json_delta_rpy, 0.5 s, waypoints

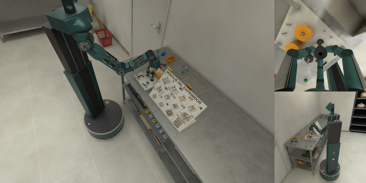R 478 331 130, 2 -1 -100, -36 -93 0, 35, tips 0 -26 152, 23 13 152, -22 13 152. Base. Camera 757 -549 1005, -27 55 -79, 88 48 3

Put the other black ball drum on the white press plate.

{"arm": {"position": {"x": 0.0, "y": 0.0, "z": -28.0}, "rotation": {"roll": 0.3, "pitch": 0.4, "yaw": -0.5}, "grip": 0.14, "thumb": {"thumb_x": 0.0, "thumb_y": 7.2, "thumb_z": -2.4}, "index": {"index_x": -9.9, "index_y": -7.9, "index_z": -5.0}, "middle": {"middle_x": 8.8, "middle_y": -5.3, "middle_z": -4.2}}, "base": {"forward": 0.2, "left": 0.0, "turn_left": 0.0}}
